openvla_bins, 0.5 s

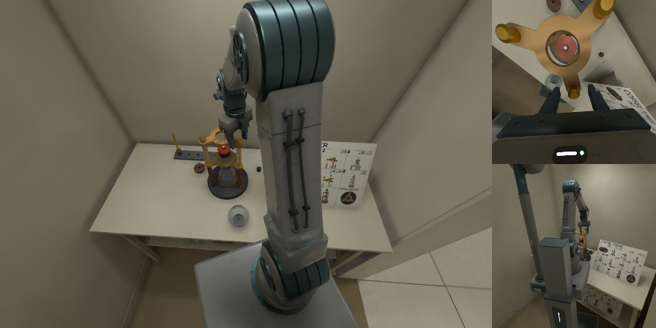R -28 -84 738, 5 65 76, 69 -57 45, 54. Base. Head -19 52. Camera 861, 0 -62 -79

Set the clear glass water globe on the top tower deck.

128 126 125 128 128 128 181 128 128 128 128 128
